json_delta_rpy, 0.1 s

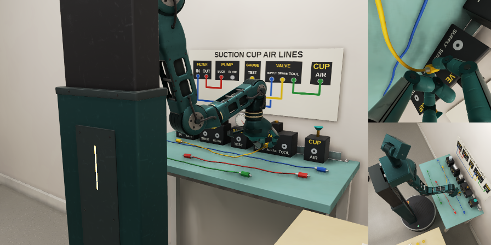R 487 -175 47, 68 -10 -73, 72 -9 69, 23, tips 0 29 105, 12 7 150, -14 8 151. Base. Camera -672 -518 376, 84 50 -20, 51 -86 0

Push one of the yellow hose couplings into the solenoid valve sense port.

{"arm": {"position": {"x": 4.0, "y": -0.3, "z": -1.9}, "rotation": {"roll": 0.1, "pitch": 0.1, "yaw": -0.2}, "grip": 0.05}}
